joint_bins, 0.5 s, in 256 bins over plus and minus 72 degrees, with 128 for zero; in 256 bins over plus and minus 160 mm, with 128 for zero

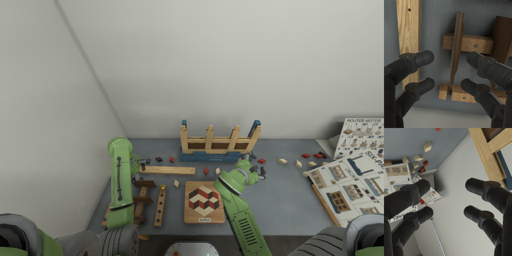R joints -23 -56 65 106 -24 -106 27, 420 -285 286, 56 -68 -48, 83 45 34, 39, tips 18 -27 146, 18 28 146, -18 27 146, -18 -27 146. L joints 14 -29 71 72 58 -144 48, 439 280 162, 6 0 -100, -100 -7 -6, 35, tips 18 28 146, 18 -24 146, -18 -24 146, -18 24 146. Torso joints 841. Base. Head 0 45. Camera 113 0 830, 71 0 -71, 0 -100 0

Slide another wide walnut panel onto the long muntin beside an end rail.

133 120 120 136 113 144 126 79 128 128 128 128 128 128 128 128 128 128 128 128 128 128 118 132 121 136 116 76 128 128 128 128 128 128 128 128 128 128 128 128 128 128 128 128 128 128
